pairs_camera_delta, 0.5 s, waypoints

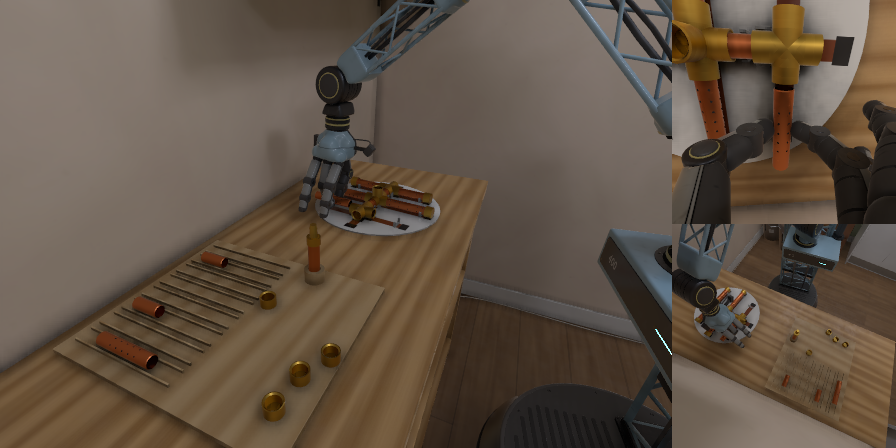R -4 -75 982, -4 89 46, -53 37 -76, 16, tips 0 -23 176, 30 95 176, 0 17 178, -30 98 175. Base. Camera 437, 1 -88 -47

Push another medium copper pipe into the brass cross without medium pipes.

position x=+5 y=+11 z=+0 rotation rx=+0.0 ry=-0.3 rz=+0.6 grip=-15 thumb thumb_x=+0 thumb_y=+9 thumb_z=-3 index index_x=+0 index_y=+0 index_z=+0 middle middle_x=+0 middle_y=-14 middle_z=-5 ring ring_x=+0 ring_y=+0 ring_z=+0 | base forward=+0 left=+0 turn_left=+0.0
